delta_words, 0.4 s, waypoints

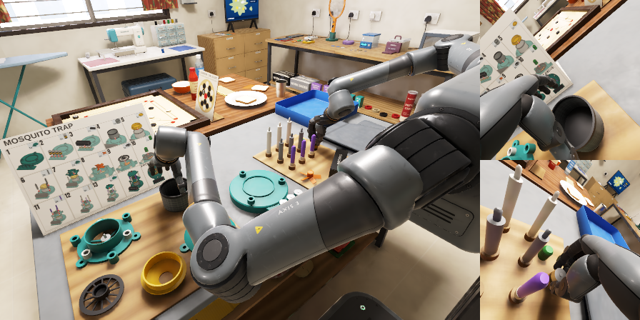R 293 546 950, 1 100 0, -27 0 96, 19, tips 17 28 123, 25 64 124, 6 63 124, -13 40 65. L -233 501 646, 0 100 -1, 59 -1 -80, 96, tips 17 27 115, 31 -119 115, 6 -121 116, -19 -120 113. Base. Camera 598, -2 55 83, 100 4 0

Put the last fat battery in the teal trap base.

R up 13 tipleft 1 close 15t501512497i499492498m500493498r500500497 L near 1 tipaway 0t500500499i500500500m500500500r500500500 B500500500
